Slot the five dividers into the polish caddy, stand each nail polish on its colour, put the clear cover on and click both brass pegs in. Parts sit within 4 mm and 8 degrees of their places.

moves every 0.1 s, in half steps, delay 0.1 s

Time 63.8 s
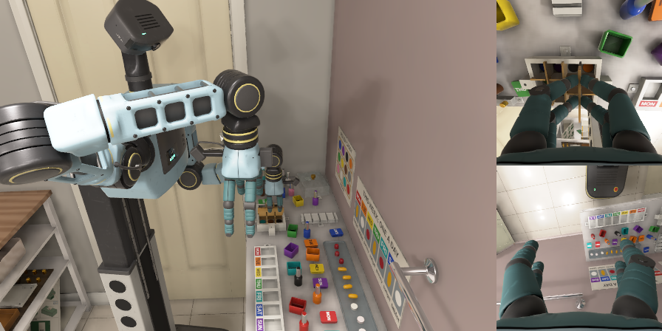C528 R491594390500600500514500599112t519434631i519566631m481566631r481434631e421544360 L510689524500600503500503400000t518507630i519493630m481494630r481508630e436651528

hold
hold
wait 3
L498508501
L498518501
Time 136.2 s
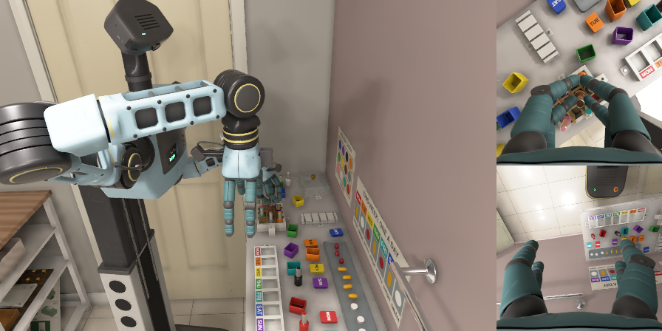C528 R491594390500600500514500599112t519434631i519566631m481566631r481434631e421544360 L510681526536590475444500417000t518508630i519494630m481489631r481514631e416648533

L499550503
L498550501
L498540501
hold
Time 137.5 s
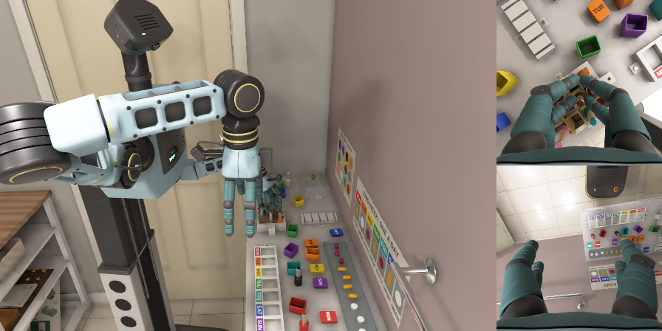C528 R491594390500600500514500599112t519434631i519566631m481566631r481434631e421544360 L511691526536590475444500417002t518510630i519492630m481488631r481515631e415648533

Lt500512501m500490500
Lt500505500
Lt500501500
Lm500499500
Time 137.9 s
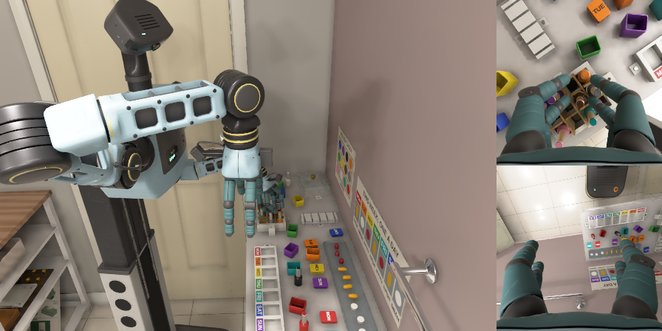C528 R491594390500600500514500599112t519434631i519566631m481566631r481434631e421544360 L511691526536590475444500417028t518523631i519479631m481478631r481522631e415648533

L498488504
L497472502
L502456518499498498500
L508446547498496497500
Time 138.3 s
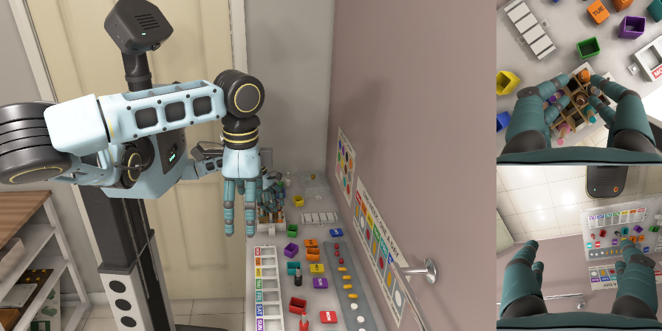C528 R491594390500600500514500599112t519434631i519566631m481566631r481434631e421544360 L511688526536590475444500417029t518523631i519478631m481477631r481522631e415648533

L515454580497494495500
L520472608497492495500
L525490622496490493500
L524498629496490493500
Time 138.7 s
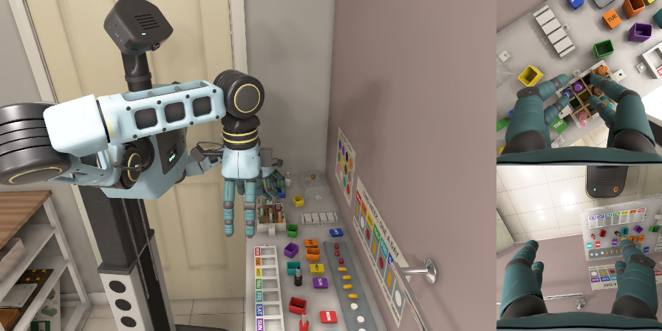C528 R491594390500600500514500599112t519434631i519566631m481566631r481434631e421544360 L513681539540588475447500415029t518523631i519478631m481477631r481523631e418649537

L524500629495490492500
L524500629496490490500
L524500629496488490500
L524500629497488492500
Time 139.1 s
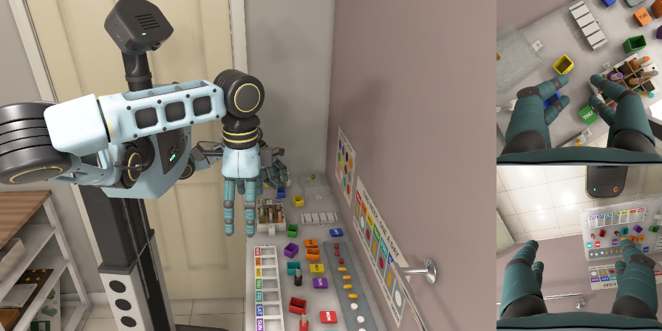C528 R491594390500600500514500599112t519434631i519566631m481566631r481434631e421545360 L518681563546585474452499412029t518523631i519478631m481477631r481523631e425649547

L524502629497490492500
L524504629497490492500
L520512610498492494500
L515522580500492496500
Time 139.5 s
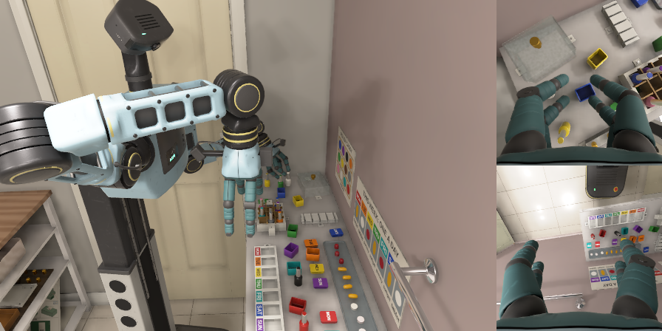C528 R491594390500600500514500599112t519434631i519566631m481566631r481434631e421545360 L522682582550583475457499410029t518523631i519478631m481477631r481523631e430648555

L508524547
hold
hold
L498502501502500499500
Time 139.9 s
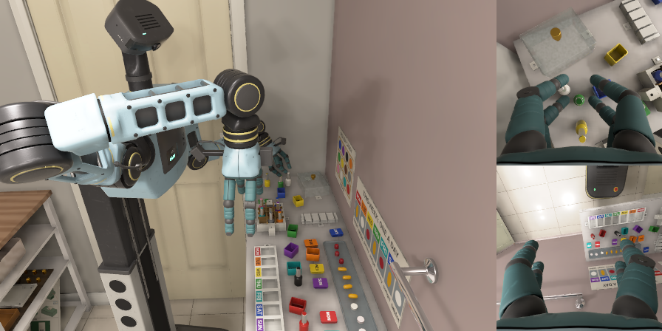C528 R491594390500600500514500599112t519434631i519566631m481566631r481434631e421545360 L524685590552582476459499409029t518523631i519478631m481477631r481523631e434647559

hold
hold
L497510499t500495500i500506500m500505500r500495500
L496520500
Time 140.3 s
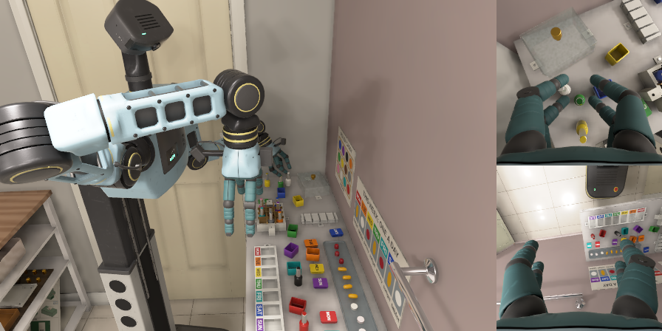C528 R491594390500600500514500599112t519434631i519566631m481566631r481434631e421544360 L524686590552582476459500409027t518522631i519478631m481478631r481522631e434647559

L496528500t500495500i500506500m500505500r500495500
L498528501t500495500i500506500m500505500r500495500
L498520501t500495500i500506500m500505500r500495500
Lt500495500i500506500m500505500r500495500
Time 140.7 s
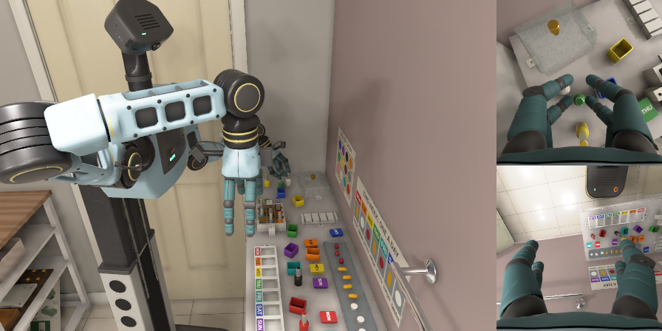C528 R491594390500600500514500599112t519434631i519566631m481566631r481434631e421544360 L524690590552582476459500409014t518516631i519485631m481483631r481516631e434647558

Lt500495500i500506500m500505500r500495500
Lt500495500i500506500m500505500r500495500
Lt500495500i500506500m500501500r500500499
Lt500495500r500500499
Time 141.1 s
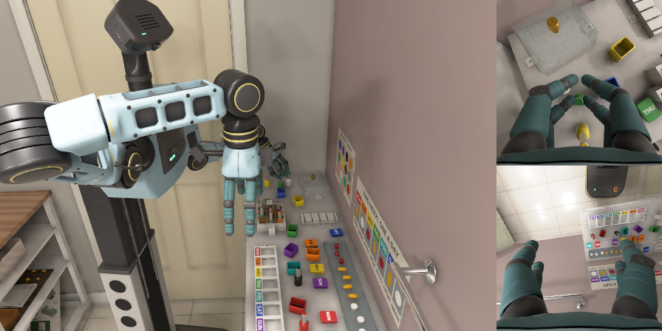C528 R491594390500600500514500599112t519434631i519566631m481566631r481434631e421544360 L524691590552582476459500409001t518510631i519492632m481487632r481513632e434647558

Lt500495500m500500499
Lt500498498i500506497m500508497r500492498
Lm500507498
Li500506497m500507498r500493498
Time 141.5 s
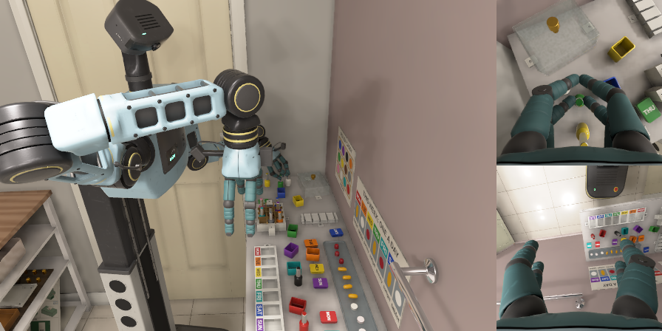C528 R491594390500600500514500599112t519434631i519566631m481566631r481434631e421544360 L524691590552582476459500409000t518507631i519494632m481488631r481513631e434647558

Lt500498499
hold
hold
L497480499
L498456497
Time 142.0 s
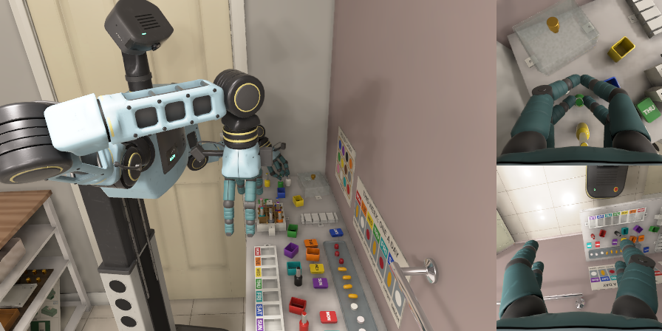C528 R491594390500600500514500599112t519434631i519566631m481566631r481434631e421544360 L524691590552582476459500409000t518508630i519495631m481488631r481513631e434647558

L495424492500502500500
L492406479500504500500
L480422446500512500500
L470454408500518500500
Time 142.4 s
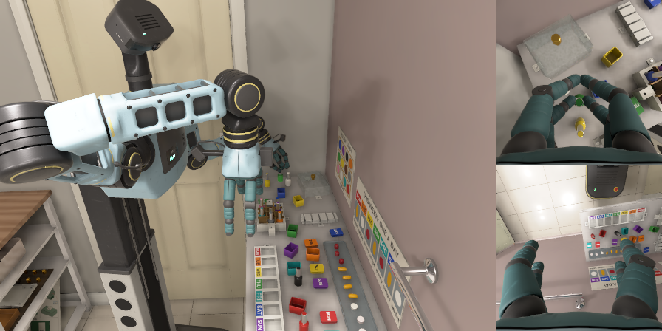C528 R491594390500600500514500599112t519434631i519566631m481566631r481434631e421544360 L523679589552582476458500409000t518508630i519495631m481488631r481513631e433646559

L463482381497524499500
L458494370497528499500
L457500368497530499500
L457502368498530501500
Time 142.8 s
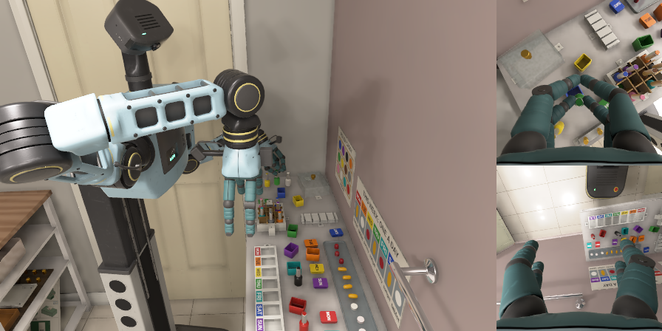C528 R491594390500600500514500599112t519434631i519566631m481566631r481434631e421544360 L518675570548582470447500415000t518508630i519495631m481488631r481513631e426648554

L458504370498530501500
L459506375497528499500
L466516401497522499500
L476526432497514499500e474498467
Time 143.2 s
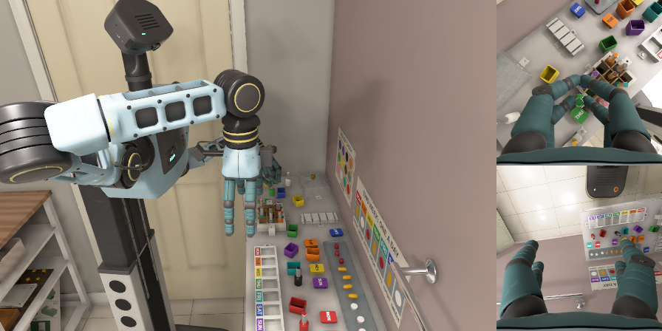C528 R491594390500600500514500599112t519434631i519566631m481566631r481434631e421544360 L511676549543582462434500425000t518508630i519495631m481488631r481513631e418648546

L487522464t500498499i500504498
L493514485
hold
hold
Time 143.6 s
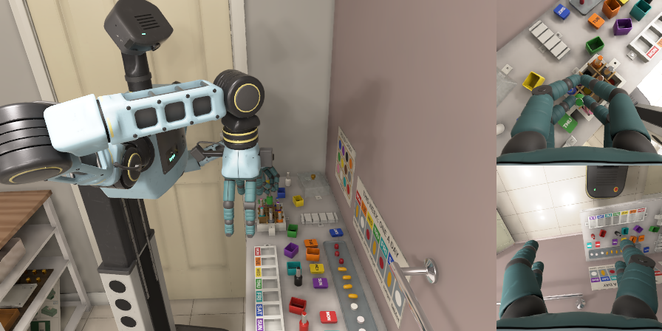C528 R491594390500600500514500599112t519434631i519566631m481566631r481434631e421544360 L509679542541582460431500428000t518508630i519495631m481488631r481513631e415647542

hold
Li500503498
L498504501
L497514499
L497530499
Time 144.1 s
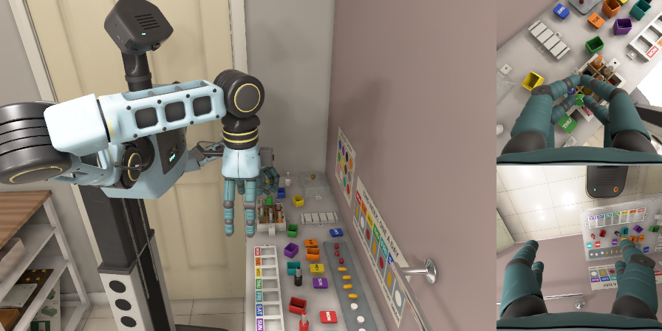C528 R491594390500600500514500599112t519434631i519566631m481566631r481434631e421544360 L509680542541582460430500428000t518508630i519495630m481488631r481513631e415647542

L498546501
L498552501t500499500
L498546501
L498532501
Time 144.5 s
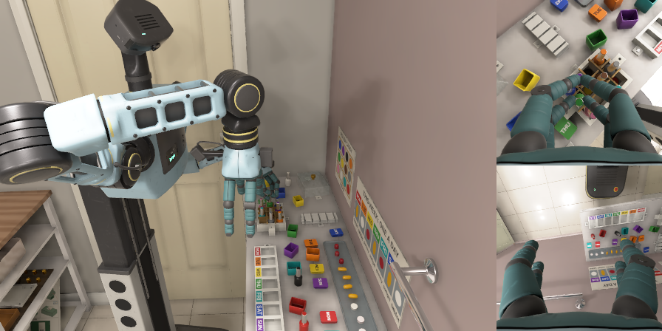C528 R491594390500600500514500599112t519434631i519566631m481566631r481434631e421544360 L509688542541582460430500428000t518508630i519495630m481488631r481513631e414647541

Lt500498499
hold
hold
hold
hold
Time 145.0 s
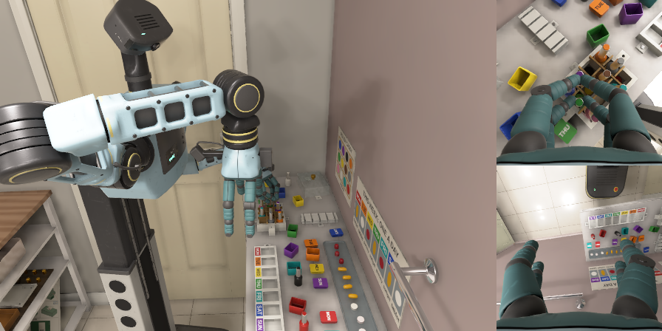C528 R491594390500600500514500599112t519434631i519566631m481566631r481434631e421544360 L509690542541582460430500428000t518508630i519495630m481488631r481512631e414647541

Lt500500499i500502499m500505498r500495498
Lt500506500i500494500m500499499r500501499
Lt500513501i500485501m500492500r500508500
Lt500513501i500484501m500490500r500510500
Lm500491500
Lm500495500
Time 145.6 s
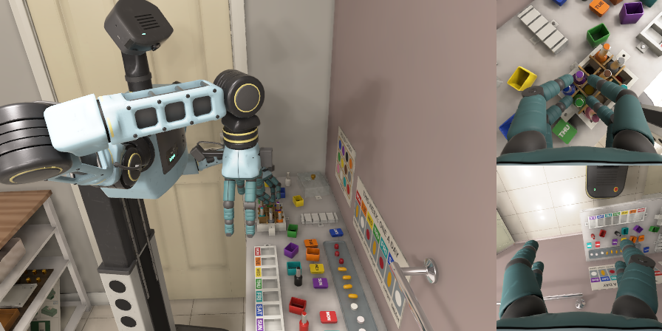C528 R491594390500600500514500599112t519434631i519566631m481566631r481434631e421544360 L509690542541582460430500428022t518520631i519482631m481481631r481520631e414647541

Li500497500
hold
L498488501
L497468499
L502454477
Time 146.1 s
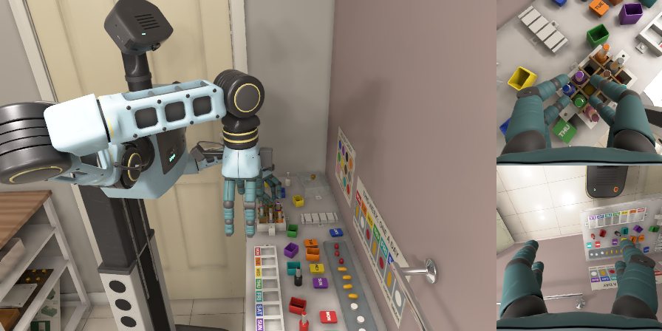C528 R491594390500600500514500599112t519434631i519566631m481566631r481434631e421544360 L509689542541582460430500428028t518522631i519478631m481478631r481523631e414647541

L509452440
L515462403
L520476378
L523488367
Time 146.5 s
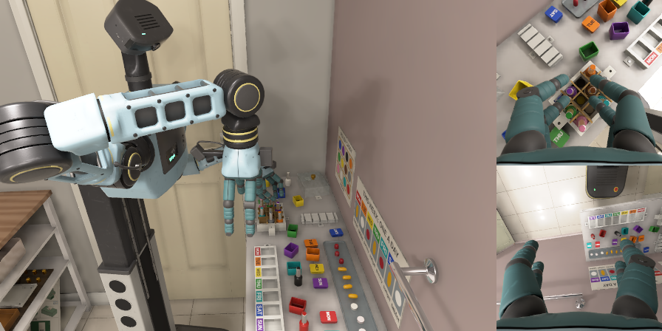C528 R491594390500600500514500599112t519434631i519566631m481566631r481434631e421544360 L511682531541582460431500428029t518522631i519478631m481478631r481523631e414648538

L524496365
L524498365
L524498365e522502460
L522498363e527504469
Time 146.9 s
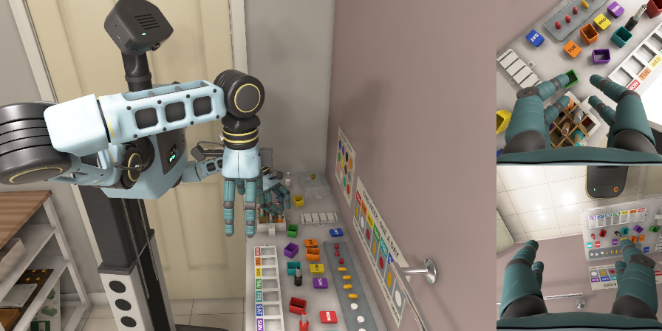C528 R491594390500600500514500599112t519434631i519566631m481566631r481434631e421544360 L515682508541582460431500428029t518522631i519478631m481478631r481523631e417649529

L521498364e537506484
L521500364e544506480
L522500366e553506483
L522500366e563506484
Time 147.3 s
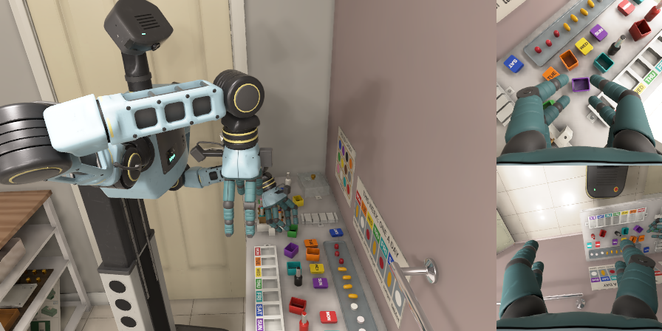C528 R491594390500600500514500599112t519434631i519566631m481566631r481434631e421544360 L520682482541582460430500428029t518522631i519478631m481477631r481523631e425650524

L524500365e571504481
L522502366e581502482
L522502366e592496485
L519510384e591494490
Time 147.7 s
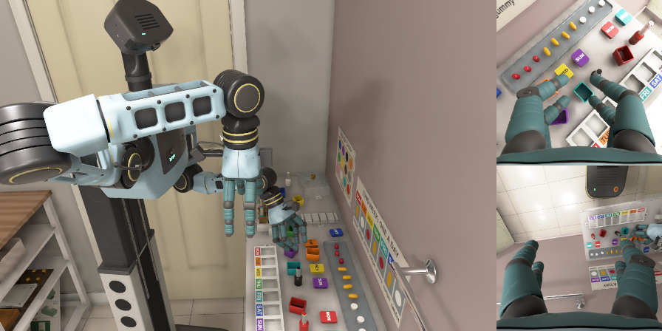C528 R491594390500600500514500599112t519434631i519566631m481566631r481434631e421544360 L524682462541582460430500428029t518522631i519478631m481477631r481523631e434650521

L513522416500500500500e571492493
L507526451
L503520479
hold
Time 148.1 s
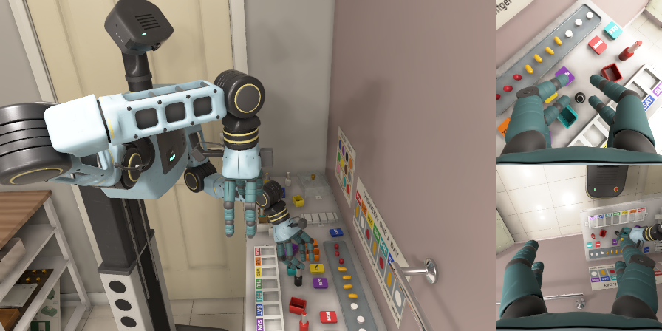C528 R491594390500600500514500599112t519434631i519566631m481566631r481434631e421544360 L527685447541582461430501428029t518522631i519478631m481477631r481523631e446649519

hold
L498500504
hold
L498502504t500496500i500506500m500505500r500495500
L499510503
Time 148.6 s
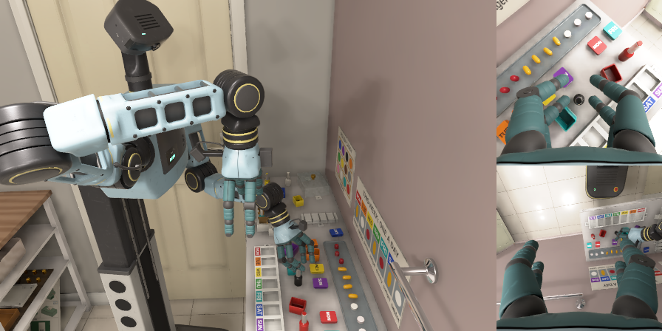C528 R491594390500600500514500599112t519434631i519566631m481566631r481434631e421544360 L527685447541582460430500428028t518522631i519478631m481478631r481523631e447649519

L499520503t500496500m500505500r500495500
L499528503t500496500i500506500m500505500r500495500
L499528503t500496500i500506500m500505500r500495500
L498520504t500496500i500506500m500505500r500495500
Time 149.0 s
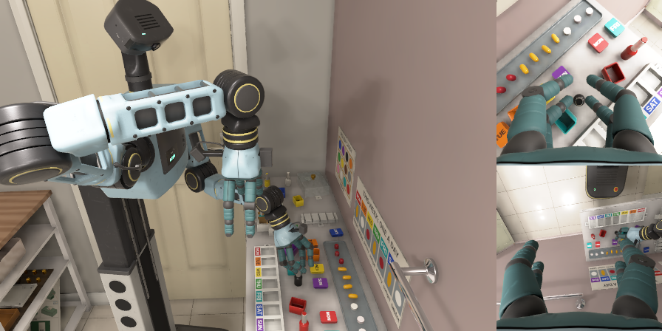C528 R491594390500600500514500599112t519434631i519566631m481566631r481434631e421544360 L527689447541582460430500428014t518516631i519486631m481484631r481516631e447649519

Lt500496500i500506500m500505500r500495500
Lt500496500i500506500m500505500r500495500
Lt500496500i500506500m500501500r500500499
Lt500496501i500505500m500500499r500501500
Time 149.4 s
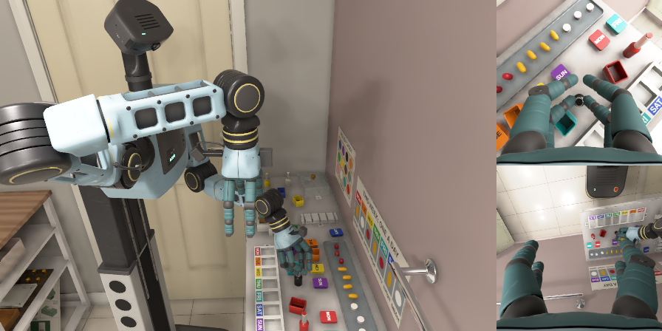C528 R491594390500600500514500599112t519434631i519566631m481566631r481434631e421544360 L527691447541582460430500428003t518511631i519492631m481487632r481513632e446649519

Lt500496500m500500499
Lt500495500
Lt500498499i500503498m500503499r500497499
Lt500495497i500510495m500509496r500490496
Lt500498498i500506497m500506498r500494498
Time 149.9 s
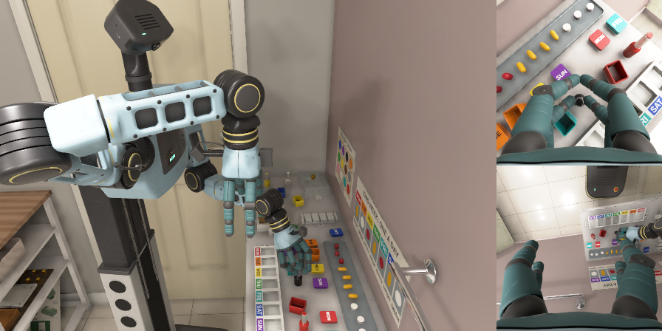C528 R491594390500600500514500599112t519434631i519566631m481566631r481434631e421544360 L527691447541582460430500428000t518508631i519494632m481487631r481514631e446649519

hold
hold
hold
Lt500497499
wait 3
L498478504
L499452506t500498499
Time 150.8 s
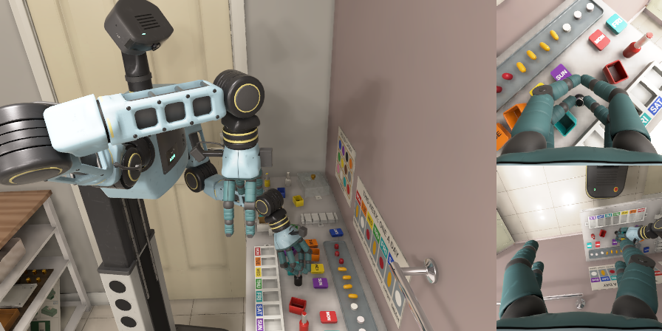C528 R491594390500600500514500599112t519434631i519566631m481566631r481434631e421544360 L527691447541582460430500428000t518508631i519496631m481488631r481513631e446649519

L497418514i500504498
L495400529
L489412566
L486438601e482512558
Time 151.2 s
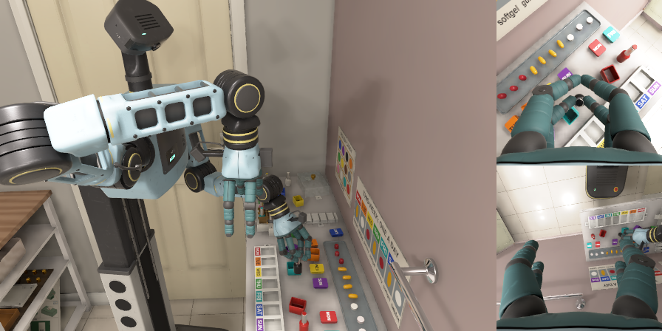C528 R491594390500600500514500599112t519434631i519566631m481566631r481434631e421544360 L526678450541582460430500428000t518509631i519496631m481488631r481513631e446649519

L482464629e473514581
L481476639
L481480642
L481480642
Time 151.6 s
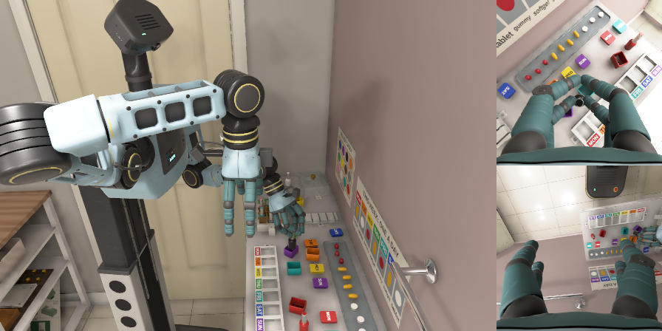C528 R491594390500600500514500599112t519434631i519566631m481566631r481434631e421544360 L524671473541582460430500428000t518508631i519496631m481488631r481513631e440651534

L481480642t500498499
L481480642
L481482642
L482482644
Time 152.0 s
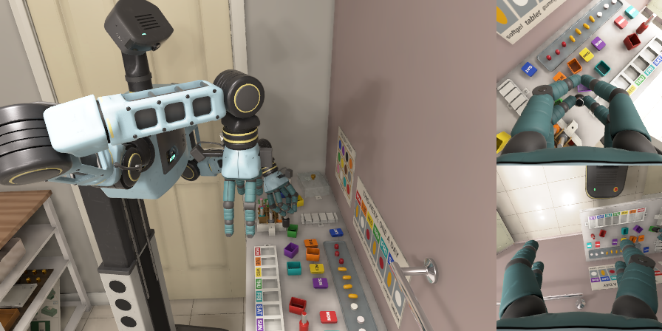C528 R491594390500600500514500599112t519434631i519566631m481566631r481434631e421545360 L521668493541582460430500428000t518509630i519496631m481488631r481513631e435651544

L482484644
L481494639501502502500
L484526621
L489560595500500500500i500503498
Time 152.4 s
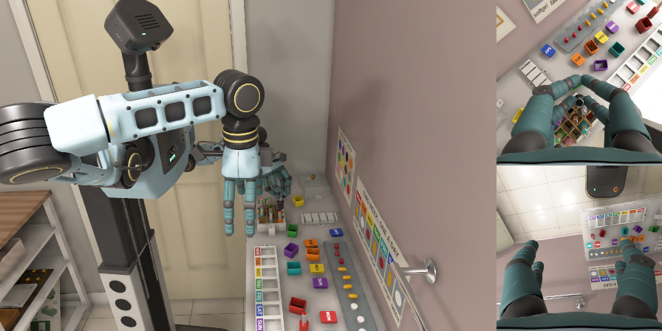C528 R491594390500600500514500599112t519434631i519566631m481566631r481434631e421545360 L518667519541582459430499429000t518509630i519496631m481488631r481513631e425646558

L493576561
L496572531
L497548511
hold
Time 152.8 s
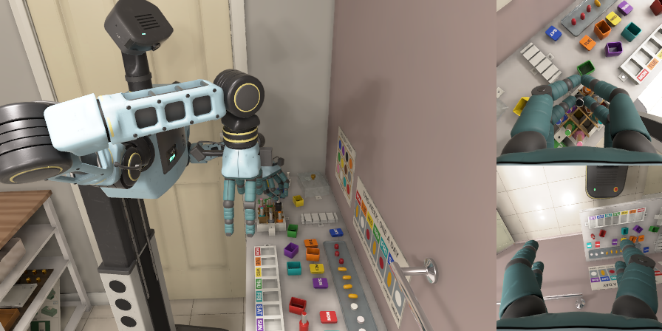C528 R491594390500600500514500599112t519434631i519566631m481566631r481434631e421544360 L517677526541582459430499429000t518509630i519495630m481488631r481513631e420644560

hold
hold
hold
hold
L498508501
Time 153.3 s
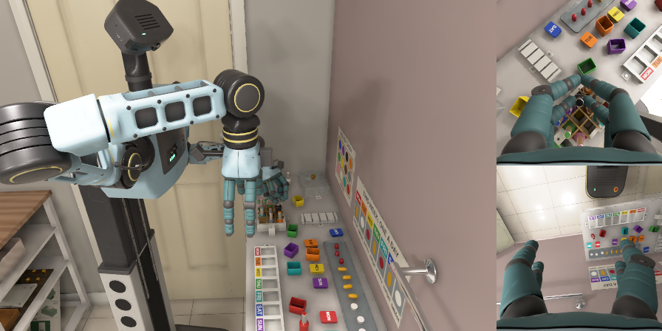C528 R491594390500600500514500599112t519434631i519566631m481566631r481434631e421544360 L517679526541582460430500428000t518508630i519495630m481488631r481513631e420644559

L500522500
L500540500
L498552501
L498548501
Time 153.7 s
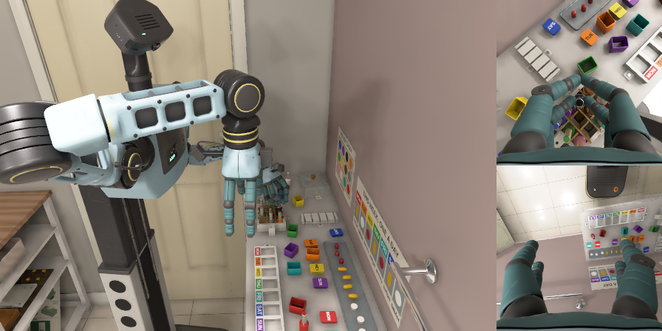C528 R491594390500600500514500599112t519434631i519566631m481566631r481434631e421544360 L517684526541582460430500428000t518508630i519495630m481488631r481513631e419645559

L498538501
L498522501
hold
hold
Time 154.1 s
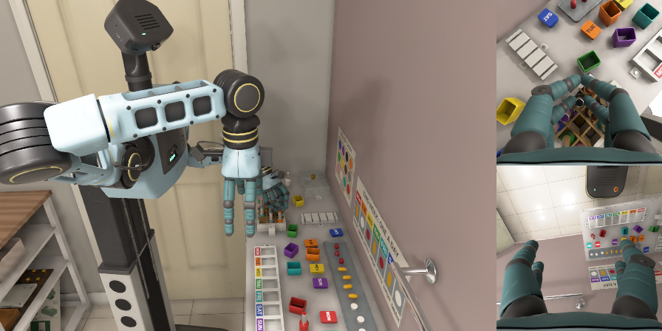C528 R491594390500600500514500599112t519434631i519566631m481566631r481434631e421544360 L517690526541582460430500428000t518508630i519495630m481488631r481513631e419645558

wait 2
Li500503499
Lt500503500i500498500m500501499r500499499
Lt500510501i500488501m500494500r500505500
Lt500514501i500482501m500490501r500509500
Lm500490501r500509501
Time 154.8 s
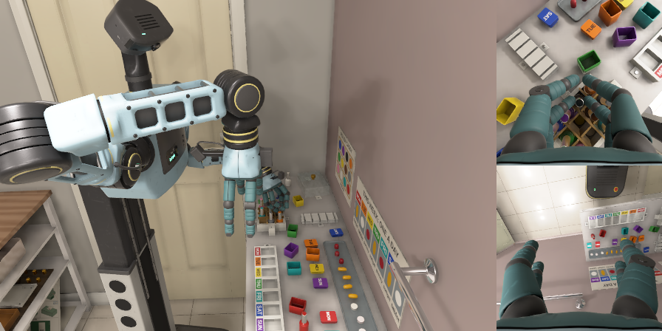C528 R491594390500600500514500599112t519434631i519566631m481566631r481434631e421544360 L517690526541582460430500428008t518514631i519490631m481485630r481515631e419645558

L498498501i500490500r500506500
Lm500497500
hold
L498496501i500500499
L498480501i500501500
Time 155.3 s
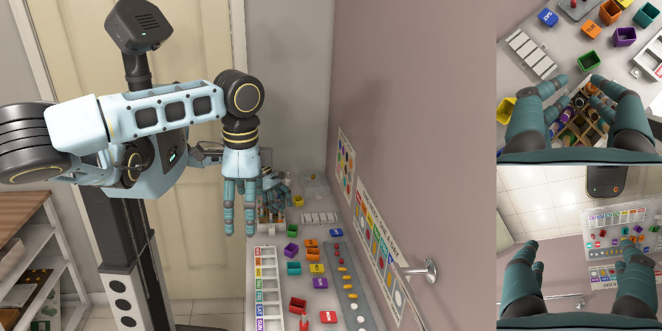C528 R491594390500600500514500599112t519434631i519566631m481566631r481434631e421544360 L517690526541582460430500428030t518523631i519477631m481478631r481522631e419645558

L498462508500498500500
L494452539500492500500
L489456576500484500500
L485472608500478500500
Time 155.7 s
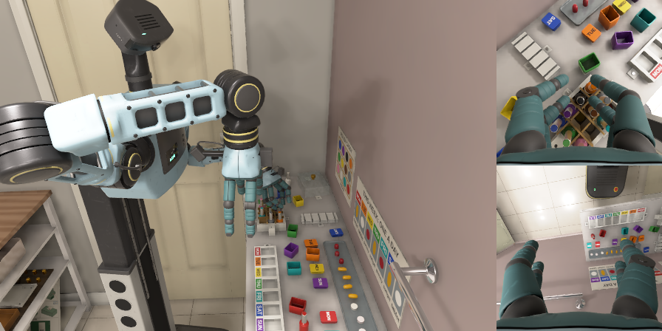C528 R491594390500600500514500599112t519434631i519566631m481566631r481434631e421544360 L517684530542582461432500427029t518523631i519478631m481478631r481523631e418644560

L483486624500474500500
L483496631500472500500
L483500634500470500500
L484500636500468500500
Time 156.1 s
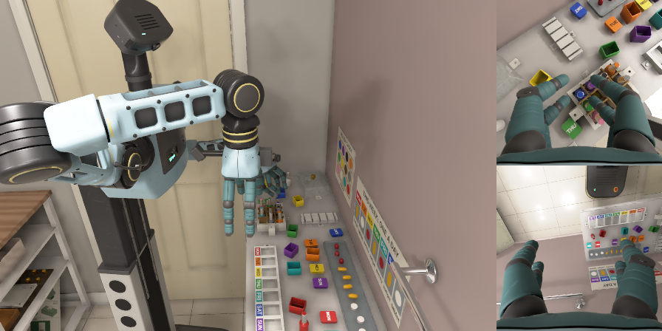C528 R491594390500600500514500599112t519434631i519566631m481566631r481434631e421545360 L515681547546582466442499419029t518523631i519478631m481478631r481523631e413641562

L485500634500468500500
L484502636502468499500
L483502634502470499500
L483504634503470501500
